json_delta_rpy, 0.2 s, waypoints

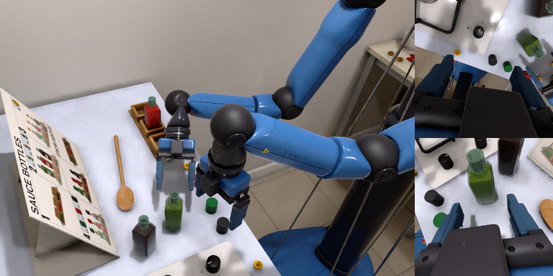R 567 -293 79, 50 63 -59, 78 -62 0, 72. L 600 -105 224, 0 0 -100, 0 -100 0, 94. Base. Camera 971 212 876, -51 -51 -69, -76 64 8

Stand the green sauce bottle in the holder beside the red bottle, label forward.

{"right": {"position": {"x": 0.0, "y": -0.6, "z": -0.4}}, "left": {"position": {"x": 0.0, "y": -0.2, "z": 0.0}}}
